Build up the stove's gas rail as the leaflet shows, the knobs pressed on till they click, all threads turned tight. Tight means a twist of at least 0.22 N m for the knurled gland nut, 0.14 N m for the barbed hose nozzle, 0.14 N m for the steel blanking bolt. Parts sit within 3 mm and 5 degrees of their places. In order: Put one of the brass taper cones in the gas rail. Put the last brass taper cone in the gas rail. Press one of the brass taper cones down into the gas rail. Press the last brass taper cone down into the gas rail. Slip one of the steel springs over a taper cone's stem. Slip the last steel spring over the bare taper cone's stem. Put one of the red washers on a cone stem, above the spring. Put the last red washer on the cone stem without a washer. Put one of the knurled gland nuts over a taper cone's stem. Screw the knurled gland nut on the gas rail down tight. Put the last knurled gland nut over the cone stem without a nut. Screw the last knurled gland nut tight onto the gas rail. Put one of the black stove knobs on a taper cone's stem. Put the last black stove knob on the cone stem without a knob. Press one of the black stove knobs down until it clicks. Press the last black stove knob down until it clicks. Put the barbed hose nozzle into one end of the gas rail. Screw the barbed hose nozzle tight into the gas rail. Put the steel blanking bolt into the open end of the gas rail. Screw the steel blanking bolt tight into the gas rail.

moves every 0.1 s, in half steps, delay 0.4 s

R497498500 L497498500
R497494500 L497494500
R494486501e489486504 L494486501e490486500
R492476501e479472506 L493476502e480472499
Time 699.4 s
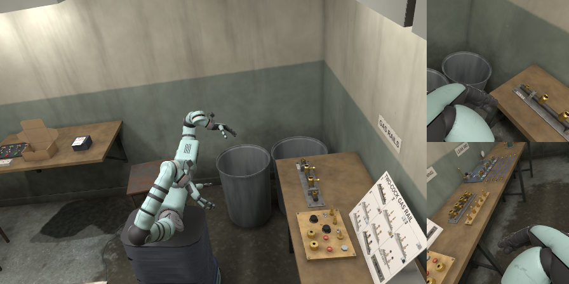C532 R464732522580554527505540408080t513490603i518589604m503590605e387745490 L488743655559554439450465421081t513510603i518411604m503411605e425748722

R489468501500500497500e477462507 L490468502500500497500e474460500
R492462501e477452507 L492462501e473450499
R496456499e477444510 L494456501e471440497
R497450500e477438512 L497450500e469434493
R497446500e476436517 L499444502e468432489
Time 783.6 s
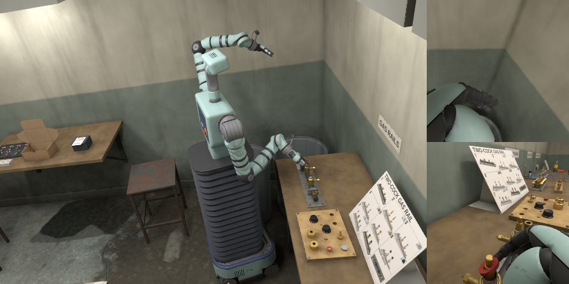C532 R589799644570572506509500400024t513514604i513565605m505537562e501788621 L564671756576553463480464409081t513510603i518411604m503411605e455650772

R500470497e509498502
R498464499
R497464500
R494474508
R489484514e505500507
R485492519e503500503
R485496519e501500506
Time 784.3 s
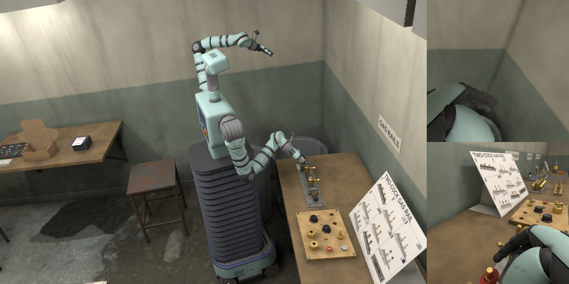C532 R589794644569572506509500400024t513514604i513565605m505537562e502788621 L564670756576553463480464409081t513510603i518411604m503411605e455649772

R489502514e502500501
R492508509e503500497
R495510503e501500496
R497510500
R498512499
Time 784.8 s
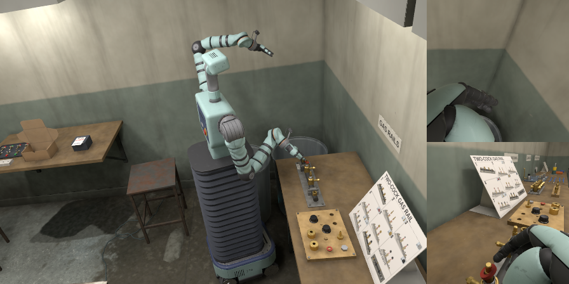C532 R586791649570572506509500400024t513514604i513565605m505537562e502788624 L564671756576553463480464409081t513510603i518411604m503411605e455650772

R500512497
R501512498
R501508498
R500496497
R498482499
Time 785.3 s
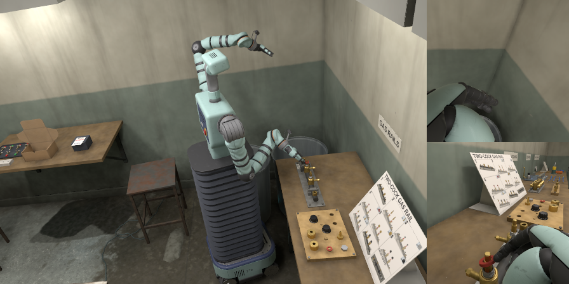C532 R585795650570572506509500400024t513514604i513565605m505537562e502788623 L563670756576553463480464409081t513510603i518411604m503411605e455650772

R498472499
R497472497
R498480499
hold
hold
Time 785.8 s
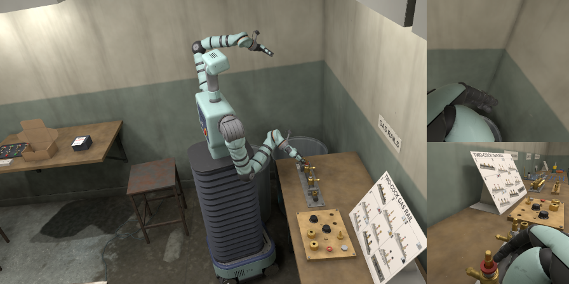C532 R585794650570572506509500400024t513514604i513565605m505537562e502788623 L564671756576553463480464409081t513510603i518411604m503411605e455650772

hold
R497486487
R496474476
R492474452
R490480427500502497500e486504447
R488488407e480502427
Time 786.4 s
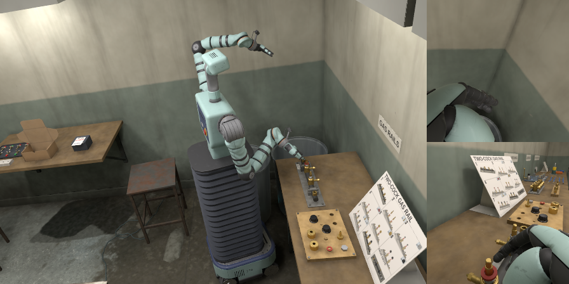C532 R585791650570572506509500400024t513514604i513565605m505537562e502788624 L564671756576553463480464409081t513510603i518411604m503411605e455650772

R486492396500502497500e472500420
R485496395501502496500e467494417
R486500396e458490425
R486500396498504496500e446488446
R485502398e438490465
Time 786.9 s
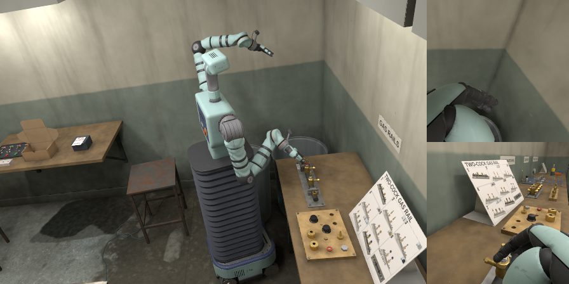C532 R583786635570571506508500400024t513514604i513565605m505537562e499788614 L564671757576553463480464409081t513510603i518411604m503411605e455649772

R485504398500502497500e443486462
R485504398500502497500e451476442
R488506397e455472445
R489508396500502497500e454472455
R486510396500504497500e458466448
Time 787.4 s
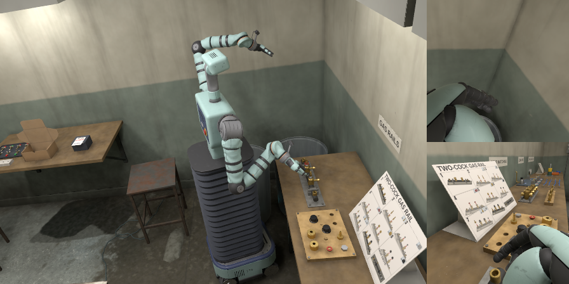C532 R580786606572569505507500400024t513514604i513565605m505537562e486786596 L564670756576553463480464409081t513510603i518411604m503411605e455649772

R487510399500504497500e463458441
R488510400500502497500e467454442
R488512397498502496500e470454445
R488514397e475456451
R490514399500502497500e482456459
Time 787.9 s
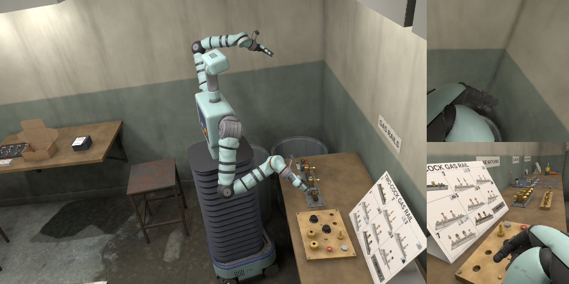C532 R577789578574567504505500400024t513514604i513565605m505537562e474778581 L564670756576553463480464409081t513510603i518411604m503411605e455650772

R491514400e488458464
R490516402500502497500e494464467
R490520402500504497500e501470470
R493524401e509474474
R494526402500502497500e516480477
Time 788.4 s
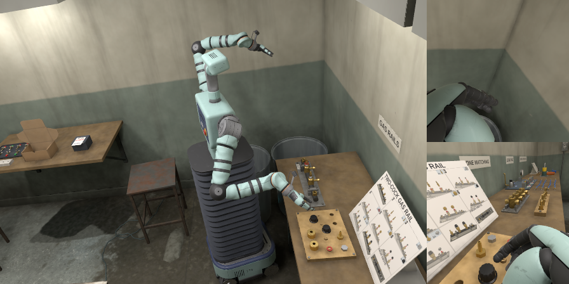C532 R574793549576565503504500400024t513514604i513565605m505537562e466765567 L563670756576553463480464409081t513510603i518411604m503411605e455650772

R495530408498502496500e522490482
R499536422e529500490
R504538438498504499500e534510497
R506532464
R507526485500502500500
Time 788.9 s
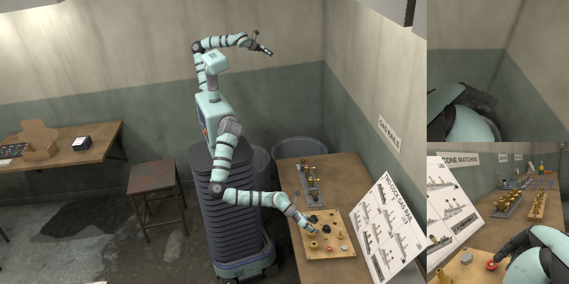C532 R572800521578563502503500400024t513514604i513565605m505537562e467757558 L563670756576553463480464409081t513510603i518411604m503411605e455649772

R504514498
R502502501
hold
hold
hold
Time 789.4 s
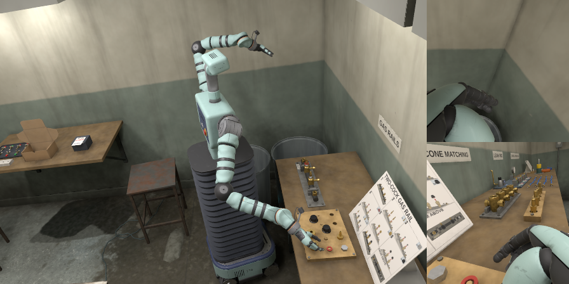C532 R573809506579561501501500400024t513514604i513565605m505537562e475758557 L564670756576553463480464409081t513510603i518411604m503411605e455650772

hold
R499496504
R501496506
hold
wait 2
R512506502
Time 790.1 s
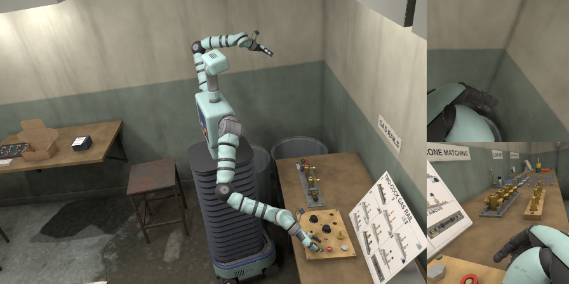C532 R573810507579561500501500400024t513514604i513565605m505537562e475759557 L563670756576553463480464409081t513510603i518411604m503411605e455650772

R526516500
R533520501
R532520502
R526516503
R520512504
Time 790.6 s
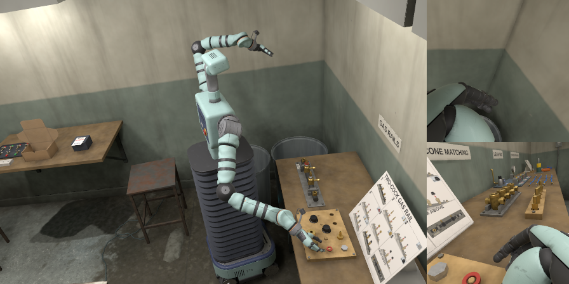C532 R575811507579561500501500400024t513514604i513565605m505537562e476760558 L563670756576553463480464409081t513510603i518411604m503411605e455650772

R510504503
R502498501
hold
hold
Rt500503500i500498500
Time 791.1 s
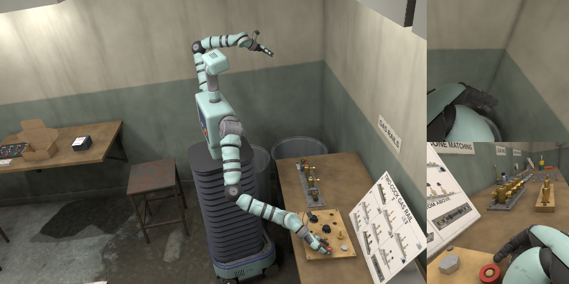C532 R582817507579561500501500400024t513514604i513565605m505537562e485764560 L564670756576553463480464409081t513510603i518411604m503411605e455650772

Rt500505500i500496500
Ri500496500
Rt500504500i500496500
Rt500504500i500496500
Rt500504500i500496500
Rt500504500i500496500
Rt500504500i500496500
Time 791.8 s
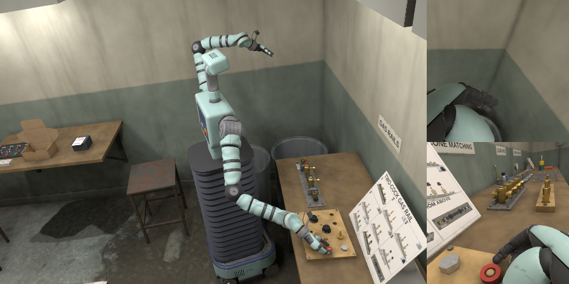C532 R583817507579561500501500400019t513518604i513562605m505537562e486765560 L564670756576553463480464409081t513510603i518411604m503411605e455650772

Rt500502500i500495500
Rt500503499i500496499
Rt500508498i501492498m500500498
Rt500513496i501489496m500500497
R499494502i501490497
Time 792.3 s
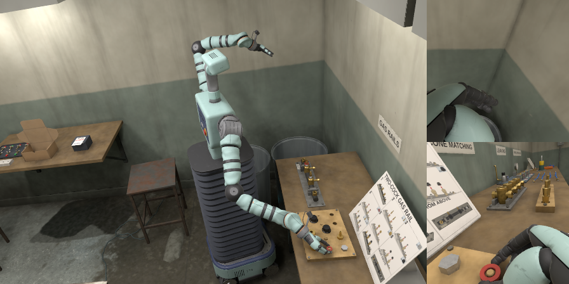C532 R582817507579561500501500400012t513522605i513557605m505537562e486765560 L564670756576553463480464409081t513510603i518411604m503411605e455650772

R499484502t501513497i501489497m500500497
R500470503
R501456511t501512497m500500497
R501444524e474476484
R501438547e469480490
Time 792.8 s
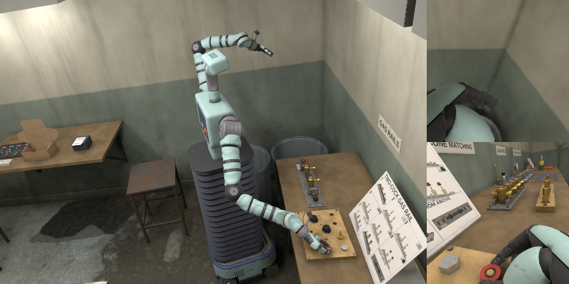C532 R582817507579561500501500400010t513523604i513555605m505537560e486765560 L564670756576553463480464409081t513510603i518411604m503411605e455650772

R503438569m500500498e467494502
R506444585500498497500e474508513
R507454593e481518520
R506462598m500500498e489526527
R506468600e496532530
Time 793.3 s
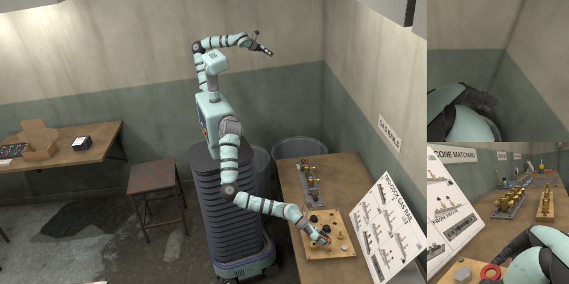C532 R583805512579562500500500400010t513524604i512556605m505537556e480760557 L564670756576553463480464409081t513510603i518411604m503411605e455649772

R508472602e502536535
R508476602e510540542
R508480602e515542545
R508482602e519542549
R508484602e523540555
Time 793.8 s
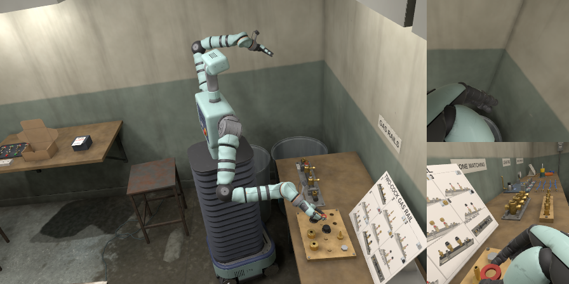C532 R584793537579561500501499400010t513524604i512556605m505537554e475765563 L563670756576553463480464409081t513510603i518411604m503411605e456649772

R508486602e525540559
R506488603e526538563
R505492602e527534565
R506494600e527528568
R506496600e527524568
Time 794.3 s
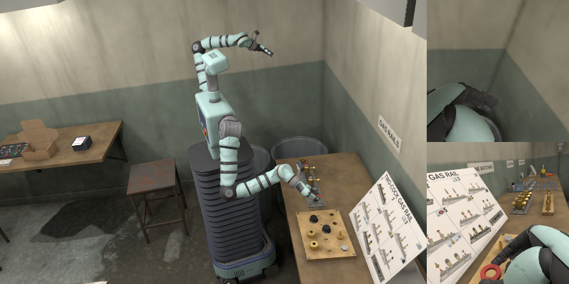C532 R585788565579561500501499400010t513524604i512556605m505537553e479777576 L564670756576553463480464409081t513510603i518411604m503411605e455649772

R506498600e527520568
R506502600e525516567
R505504589e522512559
R503508572e516506547
R502512548e509502530
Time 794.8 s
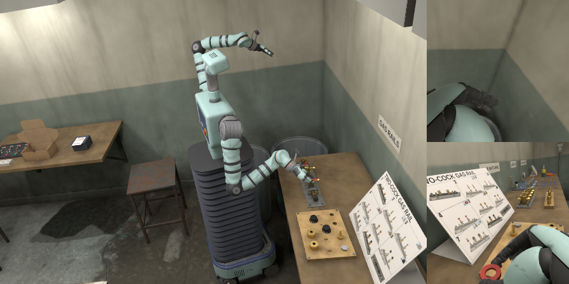C532 R587787593579561500501499400010t513524604i512556605m505537553e486786595 L564670756576553463480464409081t513510603i518411604m503411605e455649772

R500512528e505500517
R500508513
hold
hold
hold
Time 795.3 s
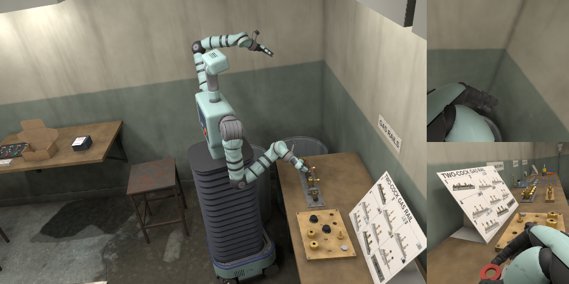C532 R588789616579561500501499400010t513524604i512556605m505537553e490789609 L564671756576553463480464409081t513510603i518411604m503411605e455649772

hold
hold
R498498496
hold
R498498496
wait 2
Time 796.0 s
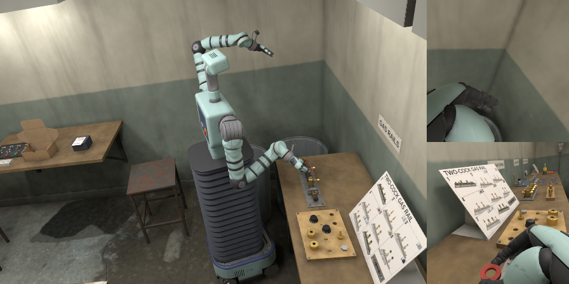C532 R588790617579561501501499400010t513524604i512556605m505537553e491789610 L564671756576553463480464409081t513510603i518411604m503411605e455650772

hold
R500506500
R500512500
R500514500
R500514500
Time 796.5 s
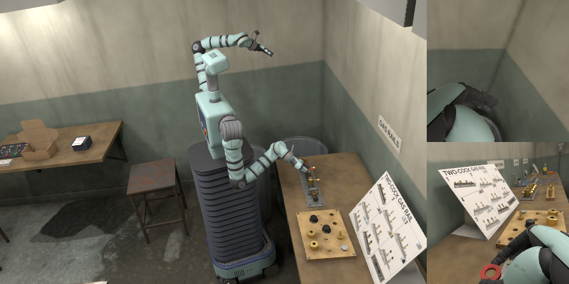C532 R588790617579561501501500400010t513524604i512556605m505537553e490789610 L564670756576553463480464409081t513510603i518411604m503411605e455650772

R498512499
R498510499t499511497i502488497m500501499
hold
R500500500
hold
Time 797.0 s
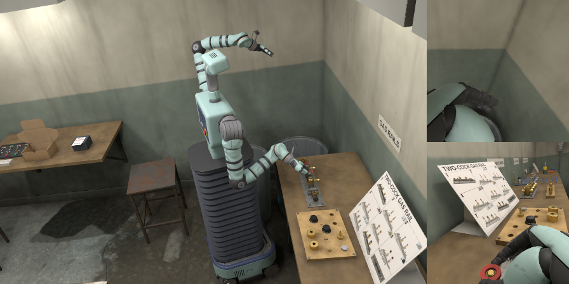C532 R588794617579561501501499400010t513524604i512556605m505537553e490789609 L564670756576553463480464409081t513510603i518411604m503411605e455650772

hold
Rt502511497
R500500497
hold
hold
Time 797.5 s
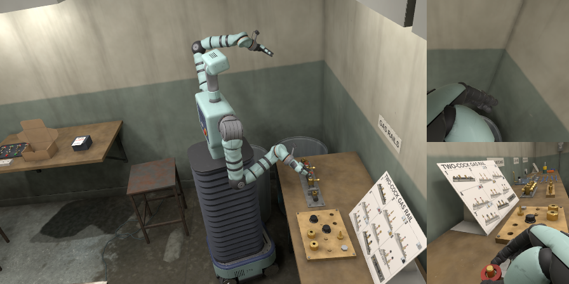C532 R588795617579561501501499400010t511524604i513556605m505538552e489789609 L564670756576553463480464409081t513510603i518411604m503411605e455650772

hold
R500500500
R500502500
R498504499
R498508499
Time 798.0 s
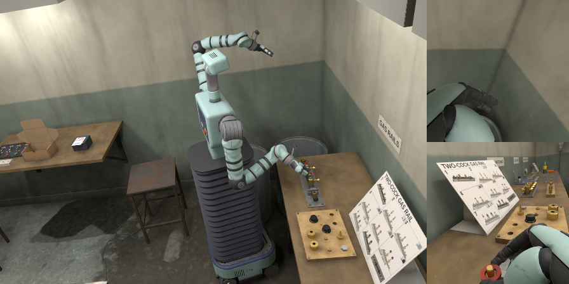C532 R588796617579561501501499400010t512524604i513556605m505538552e489789609 L564670756576553463480464409081t513510603i518411604m503411605e455650772

R498512499
R498512499e501498493
R500508500e502498494
Re501500498
R498498499
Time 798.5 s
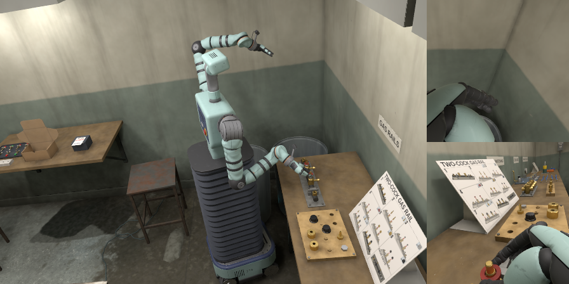C532 R588798617579561501501500400010t512524604i513556605m505538552e489788608 L564670756576553463480464409081t513510603i518411604m503411605e455650772

hold
Rt501509498i501491498
Rt500503499i500497499
Rt500499500i500501500
Rt500499500i500501500
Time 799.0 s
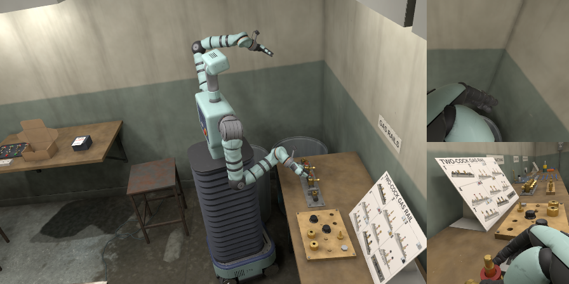C532 R588799617579561501501499400010t512524604i513556605m505538552e489788608 L564671756576553463480464409081t513510603i518411604m503411605e455650772

Rt500498500i500502500
Rt500498500i500502500
Rt500494500i500505500m500500502
Rt500493500i500506500m500499505
hold
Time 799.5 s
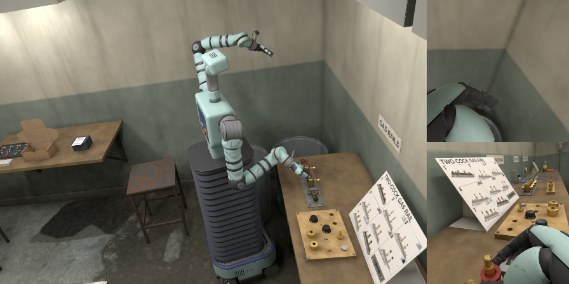C532 R588799617579561501501499400013t512522604i512557605m505538552e489788608 L564670756576553463480464409081t513510603i518411604m503411605e455649772

Rt501496500m500500505
Rm500500505
hold
R500496500m500499503
R500484500m500500502
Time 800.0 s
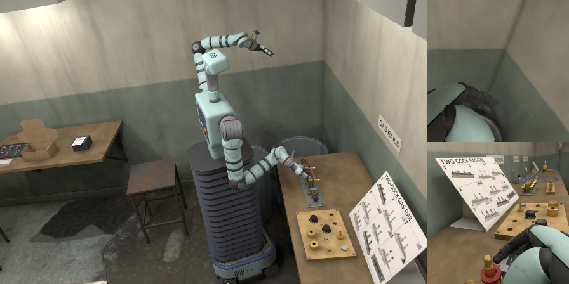C532 R588799617579561501501499400022t512515604i512564605m505537557e489788608 L564670756576553463480464409081t513510603i518411604m503411605e455649772

R498468499
R498454499
R500448497e512502510
R501456498e514500509
R500468500e509500508
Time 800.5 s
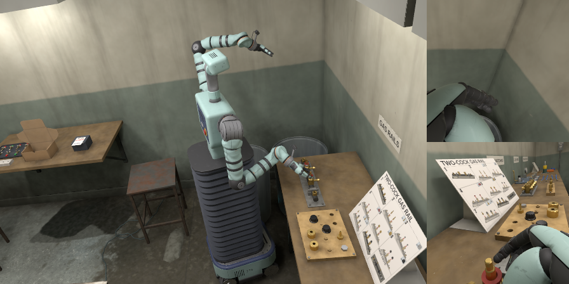C532 R588797617579561501501500400024t513514604i512564605m505536562e489788608 L564670756576553463480464409081t513510603i518411604m503411605e455649772

R498482499e506500505
Re502500501
hold
hold
hold
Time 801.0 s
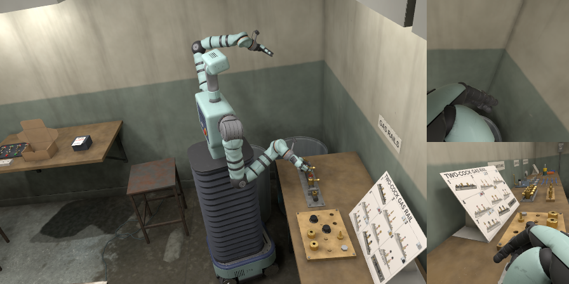C532 R588787617579561501501500400024t513514604i512565605m505537562e491789611 L564670756576553463480464409081t513510603i518411604m503411605e455649772

Rt500497501i501504501m500500504
Rt500490501i501512501m499503518
Rt500482500i501519499m498522536
Rt500480498i503518498m499544538
Rt500484498i503513498m499545525
Ri504507499m500533508
Rm500517500
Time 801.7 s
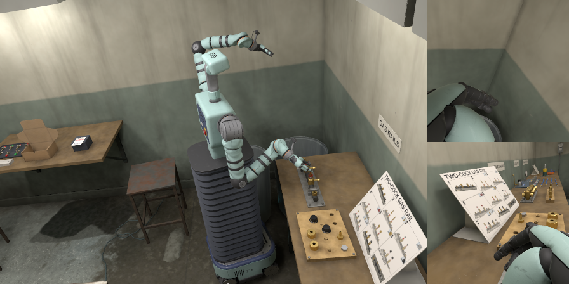C532 R588787617579561501501500400034t513508605i513572607m504537573e491789611 L564671756576553463480464409081t513510603i518411604m503411605e455649772

Rm500508499
hold
R498496493500498503500t500509501i500495501m500494500
R495492481501494506500t500515501i500490501m500488500
R493490461500490513500t500515501i500488501m500488500
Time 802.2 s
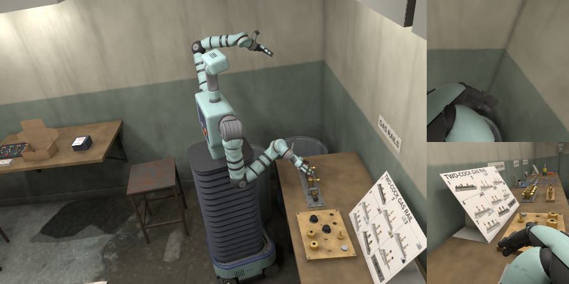C532 R588787617579561501501499400080t513490603i518589604m503587606e491789611 L564670756576553463480464409081t513510603i518411604m503411605e455649772

R488490441499484520500t500507500i500488500m500489500e492494452
R485492426498478522500t500505500i500496500m500495500e487490433
R484494415497476523500i500496500m500496500e482484426
R482496408495476525500t500505500i500499500m500499500e482478421
R479498406495474525500t500508500i500496500m500498500e478470415
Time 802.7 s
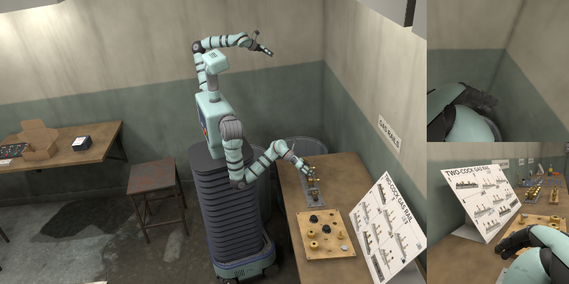C532 R587786611574567505507500400061t513503605i518578606m503577605e491788608 L564671756576553463480464409081t513510603i518411604m503411605e455649772

R480500404493474525500t500501500i500501500m500499500e477462411
R480500404491476524500t500498500i500499500e475450410
R480504404491476524500e473442413
R480506404490476522500e473438419
R480508404487476523500e474436427
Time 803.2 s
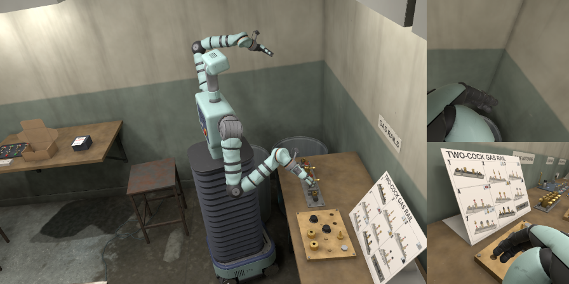C532 R582786587555582518531500405049t513510605i518572606m504572605e486783587 L564671756576553463480464409081t513510603i518411604m503411605e455650772

R480512407487476523500
R481516410485476521500
R481518412484476520500
R482522418484474520500
R485528423482474519500
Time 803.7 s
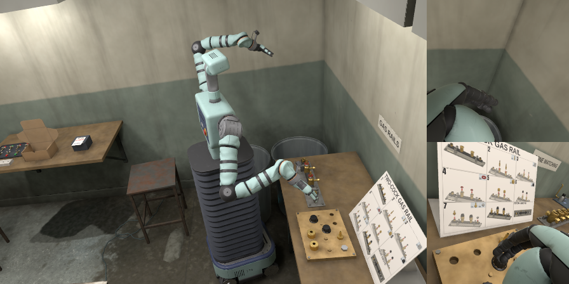C532 R576789560530593519552500415052t513507605i518572606m504572605e479767564 L563670756576553463480464409081t513510603i518411604m503411605e455650772

R486534432483476517500
R487540446483478515500
R491538464484484513500
R495532483489490507500
R499520494495494503500
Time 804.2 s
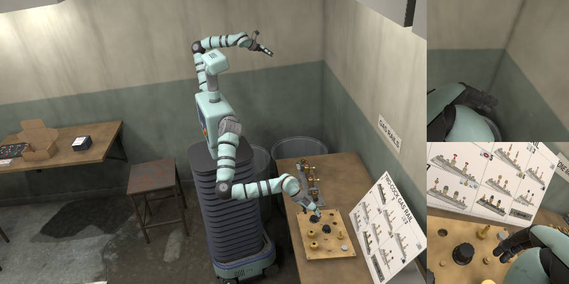C532 R571796537509599509571500430052t513507604i518572606m504572605e476753553 L563670756576553463480464409081t513510603i518411604m503411605e455650772

R500508500
hold
hold
hold
hold
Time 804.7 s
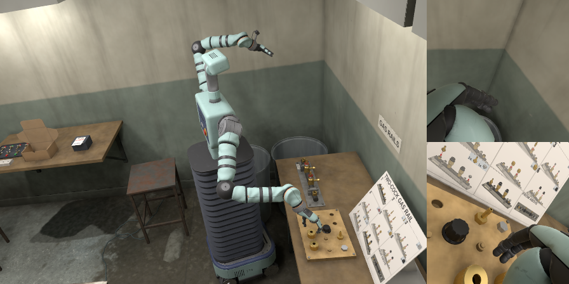C532 R569805529500600500579500439052t513507604i518572606m504572605e477752552 L564670756576553463480464409081t513510603i518411604m503411605e455650772

R499496504
R501496506
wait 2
R499508502
R499520502
R500528500
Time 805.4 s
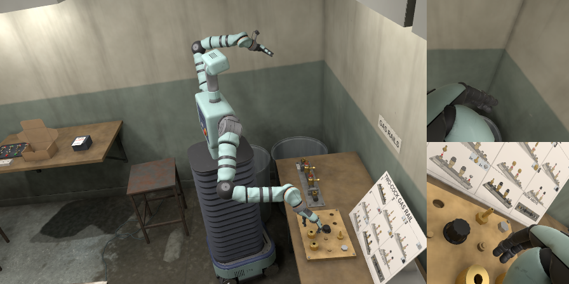C532 R569805530500600500579500439052t513507604i518572606m504572605e478752552 L564670756576553463480464409081t513510603i518411604m503411605e455649772

R502528501
R499524502
R499518502
R499508502
hold
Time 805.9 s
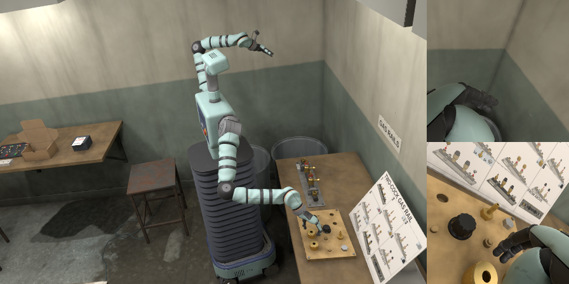C532 R569811530500600500579500439052t513507604i518572606m504572605e478754553 L563670756576553463480464409081t513510603i518411604m503411605e455650772

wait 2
Rt500505500i500496500m500495500
hold
Ri500496500m500495500
Rt500504500i500495500m500495500
Rt500504500i500495500m500495500
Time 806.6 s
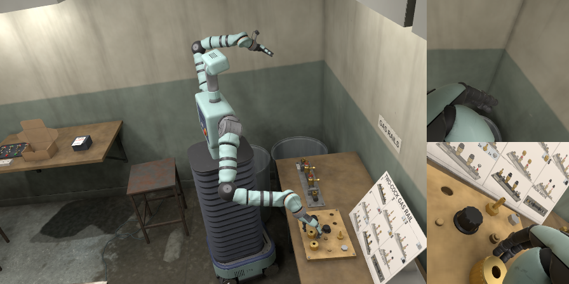C532 R569814530500600500579500439052t513507604i518572606m504572605e479756555 L564670756576553463480464409081t513510603i518411604m503411605e455650772

Rt500504500i500495500m500495500
Rt500504500i500494500m500495500
Rt500499500i500494500m500495500
Rt500504499i500497499m500498499
Rt501516497i500492498m500496498
